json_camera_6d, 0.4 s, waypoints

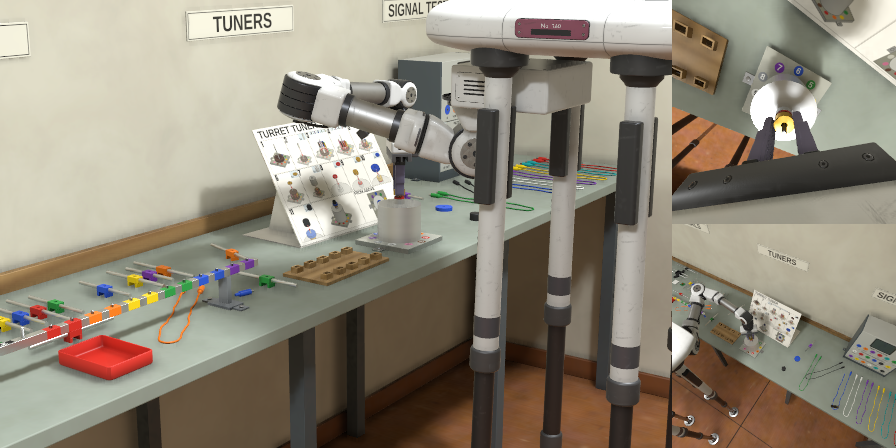R 147 -83 2485, 1 97 24, -7 -24 97, 25. Base. Camera 659, -1 -97 -24
{"arm": {"position": [0.147, -0.083, 2.485], "rotation": [-0.998, 0.023, -0.061, -0.065, -0.241, 0.968], "gripper": 0.025}, "base": [0.000, 0.000, 0.000]}

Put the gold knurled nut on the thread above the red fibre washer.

{"arm": {"position": [0.147, -0.083, 2.484], "rotation": [-0.796, -0.142, 0.588, 0.605, -0.198, 0.771], "gripper": 0.019}, "base": [0.000, 0.000, 0.000]}
